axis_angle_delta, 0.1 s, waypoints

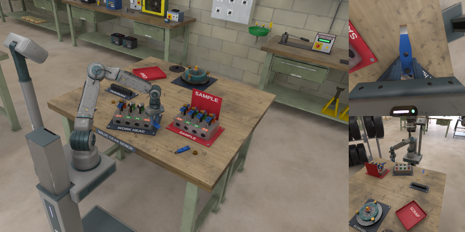R 488 -170 1085, -1 0 -100, -94 35 1, 24. Base. Camera -642 -957 2050, 73 41 -55, 53 -85 6

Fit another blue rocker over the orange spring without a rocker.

position: 1.5 1.8 2.2; rotation: 0.02 0.01 1.00 25.2; gripper: 1.4
